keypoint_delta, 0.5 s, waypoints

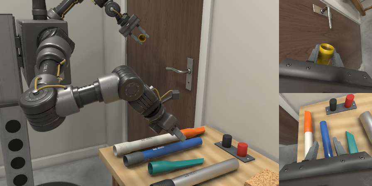R 131 398 839, 59 73 34, 50 0 -87, 46. L 24 132 1374, 74 68 -3, -67 74 3, 35. Camera 463, 0 29 96, 100 -1 0

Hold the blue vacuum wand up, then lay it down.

R498548502500500500500500500 L500501501525473498477525500
